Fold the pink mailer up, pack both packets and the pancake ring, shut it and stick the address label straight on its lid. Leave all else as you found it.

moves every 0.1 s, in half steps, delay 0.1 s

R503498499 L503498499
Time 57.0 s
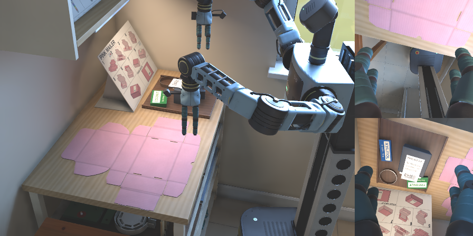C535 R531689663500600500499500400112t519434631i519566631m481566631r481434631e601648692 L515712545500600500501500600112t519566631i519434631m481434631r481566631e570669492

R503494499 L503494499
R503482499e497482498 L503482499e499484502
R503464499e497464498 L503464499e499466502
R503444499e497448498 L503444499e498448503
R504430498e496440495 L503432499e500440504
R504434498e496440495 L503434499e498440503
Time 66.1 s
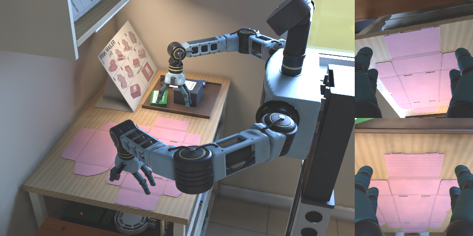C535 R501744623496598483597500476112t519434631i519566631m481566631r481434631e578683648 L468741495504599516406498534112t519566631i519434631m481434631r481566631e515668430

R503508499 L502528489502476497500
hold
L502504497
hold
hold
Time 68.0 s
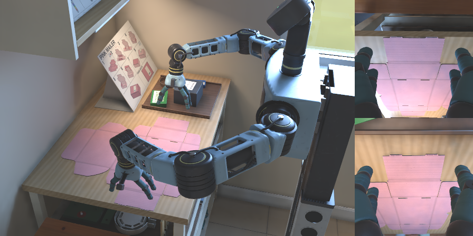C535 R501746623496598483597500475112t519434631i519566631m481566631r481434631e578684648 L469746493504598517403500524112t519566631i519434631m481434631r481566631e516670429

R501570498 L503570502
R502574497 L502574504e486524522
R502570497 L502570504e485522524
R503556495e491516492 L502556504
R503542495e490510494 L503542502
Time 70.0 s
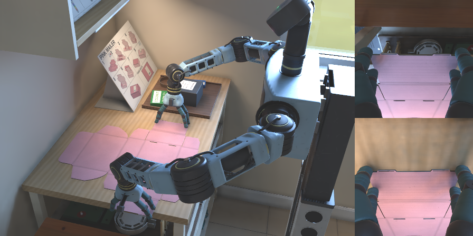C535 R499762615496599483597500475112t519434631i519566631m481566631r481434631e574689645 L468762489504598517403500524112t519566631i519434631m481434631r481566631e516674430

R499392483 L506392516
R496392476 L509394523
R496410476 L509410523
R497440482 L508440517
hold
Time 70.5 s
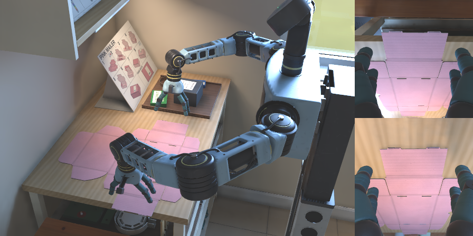C535 R499743612495598483597501475112t519434631i519566631m481566631r481434631e574684646 L469743492503598517403499524112t519566631i519434631m481434631r481566631e517668428

hold
hold
hold
hold
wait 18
R504500498500504500500t500512500i500488500m500488500r500512500 L506500502500496500500t500488500i500512500m500512500r500488500
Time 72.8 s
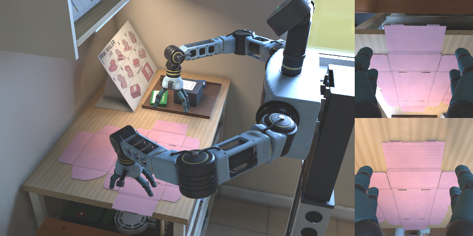C535 R499741611496598483597500475112t519434631i519566631m481566631r481434631e573684646 L469741493504598517403500524112t519566631i519434631m481434631r481566631e517667428

R506500494498510499500 L509500504499490497500
R511502490499518497500t500511500i500489500m500489500r500511500 L514502504499482497500t500489500i500511500m500511500r500489500
R516502486498524496500t500511499i500489499m500490499r500510499 L518502505500476496500t500489499i500510499m500510499r500490499
R519504481497532493500t500511498i500489500m500489500r500511500 L525504506500466493500t500489498i500511500m500511500r500489500
R523506479495540492500t500511494i500489496m500489496r500511496 L531506508500460493500t500489494i500511496m500511496r500489496
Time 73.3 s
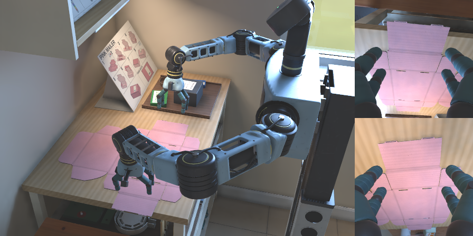C535 R500741609496598483593498463080t519453631i519549631m481549631r481451631e574684646 L471741494504598518401502512081t519547631i519450631m481450631r481550631e518668427

R524506477495544492500t500515485i500488488m500488489r500511489 L532506509501456491500t500485485i500512489m500512489r500488489
R525506476495546492500t500516483i500484483m500485483r500515483 L534506510501454491500t500484483i500515483m500515483r500484483
R525506476495546492500t500513486i500485484m500486484r500514484 L533506512499454490500t500487486i500515484m500515484r500485484e501498498
R525506476495546492500t500509491i500489488m500489488r500512488e506500502 L534506510499454490500t500491491i500512488m500512488r500489488e501494498
R524508477495546492500t500508495i500491492m500491491r500509491 L534508510499454490500t500492496i500509492m500509492r500491492
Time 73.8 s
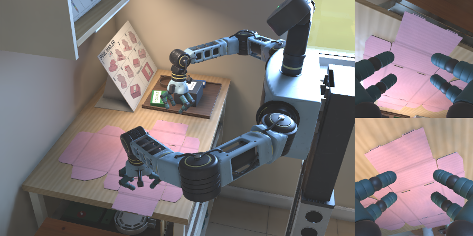C535 R505743605495598482577492437039t519473611i519529614m481529614r481471614e577684647 L478743496504598519402508481039t519526611i519471614m481471614r481529614e519667426

R525508476495546492500t500502498i500492496m500492495r500508495 L534508510499454490500t500498498i500508495m500508495r500492495
R525508476495546490500t500504499i500498497m500496497r500507497 L534506510502454489500t500498499i500506497m500506497r500493497
R527506477495546490500i500498499m500497499r500503499 L534506510500454488500t500497499i500502499m500502499r500498499
R525506476495546490500t500502499i500497498m500498499r500502499 L534508510500454488500t500498499i500502499m500502499r500498499
R525506476494546491500t500504498i500492497m500493497r500506497 L534508510499454490500t500495498i500506497m500506497r500494497
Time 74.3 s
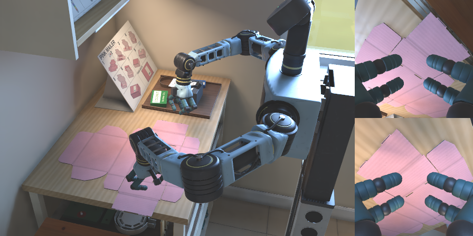C535 R509744600495598480553486416027t519479609i519523609m481522609r481479609e579685648 L484744498505598520414514451027t519521609i519478609m481478609r481521609e520668424

R525508476494548491500t500501499i500498499m500498499r500502499 L534508510499454490500t500499500i500503499m500503499r500497499
R525508476496546491500t500504499i500496498m500495498r500506498 L534506510499454490500t500497498i500506497m500506497r500494497
R525506476496546491500t500499502i500502502m500501502r500498502 L534506510500454488500t500501501i500498501m500498501r500502501
R526506474495546490500 L534506510500454488500
R525506476495546490500t500498501 L534508510500454488500i500497502m500497502
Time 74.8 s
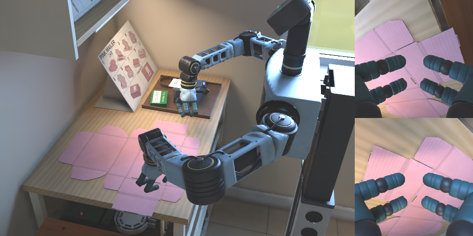C535 R513746596494598479526481405021t519481609i519519608m481518608r481482608e581685648 L489746500505598521432519429020t519519608i519482607m481482607r481517607e521668423

R527506477495546490500 L534508510500454488500r500502501
R525506476495546490500m500501500 L534506510500454488500
R525508476495546490500 L534506510499456490500e501500498
R524506477494542491500 L530506509499460490500e500498500
R521506482495536492500 L526506507499464490500e500498500
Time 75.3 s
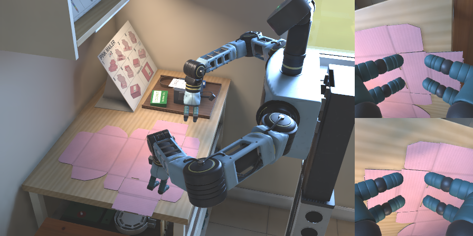C535 R519747591494597477490477403024t519480609i519520609m481520609r481480609e583686648 L496747502505597523462523411024t519520609i519480609m481480609r481520609e521669423

R516504486497528493500 L522504507500472493500e499498502
R512504489498520496500 L518502505500478496500
R507502493499512497500
R506500494498506499500 L506500502
hold
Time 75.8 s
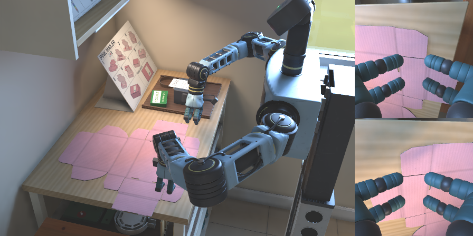C535 R521748589494597477476476406024t519480609i519520609m481520609r481480609e584687649 L499748503505597524476524406024t519520609i519480609m481480609r481520609e522669422

hold
hold
R503522499 L502522501
R501548498 L502548501
R500578496e489522491 L503578502
R500594496 L503594502
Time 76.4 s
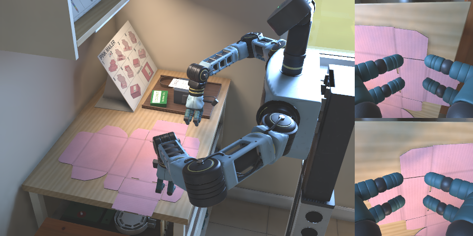C535 R521752588494597476476476406024t519480609i519520609m481520609r481480609e583689648 L499752503505597524476524406024t519520609i519480609m481480609r481520609e520671424

R500588496 L502588504500500500500
R500572496 L503572502
R502550497 L503550502
R502532497 L503532502
R501518491 L505518508
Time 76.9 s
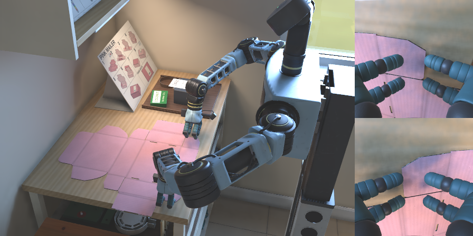C535 R520767587494597476476476406024t519480609i519520609m481520609r481480609e582694646 L499767504506597523476524406024t519520609i519480609m481480609r481520609e517676428

R499508487 L505508510
R498502485 L505502515
R497502482 L506500516
R497498482 L505498515
R498494485 L504494512r500498500
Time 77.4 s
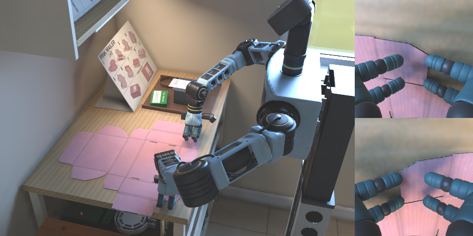C535 R520769586494597477476476406025t519479609i519520609m481520609r481478609e581694645 L500769505506597523476524406025t519522609i519480609m481480609r481522609e516677429

R499488487t500502499i500498499m500498499r500503499 L504488512t500498499i500502499m500502499r500497499
R499482487t500505497i500494497m500494497r500507496 L504480509t500495497i500506497m500506497r500493496
R499474487t500508495i500491495m500491495r500512494 L505472510t500491495i500509495m500509495r500488493e497482501
R500466486t500512493i500488492m500488492r500517490 L507466512t500487492i500512492m500512492r500483489e497480501
R500458478t500513492i500488492m500489492r500519488 L510460518t500487492i500511492m500511492r500481488
